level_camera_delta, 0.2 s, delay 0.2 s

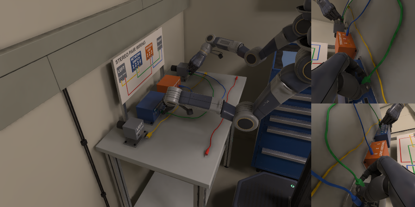R 178 680 1339, -47 85 24, -44 1 -90, 3, tips 16 35 124, 16 60 125, 7 45 63, -10 43 56, -22 41 51. L -13 694 949, -50 83 23, -44 -1 -90, 3, tips 15 -33 124, 16 -58 126, 7 -45 63, -11 -43 56, -22 -42 51. Base. Camera 736, -5 56 83, 100 9 0

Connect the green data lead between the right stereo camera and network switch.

R495500503500500500497t502520492i504481493m500500500r500500500l500500500 L494499502500500500497t502481494i504519492m500500500r500500500l500500500 B500500500
